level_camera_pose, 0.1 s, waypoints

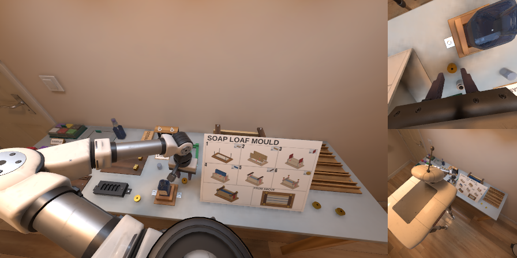R -43 578 305, 0 100 -1, -98 0 19, 40. Base. Camera 1487, 0 68 73, 100 0 0
R489645326500600499402500519040 B500500500

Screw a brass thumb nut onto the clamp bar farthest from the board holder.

R489652326500600499402500519040
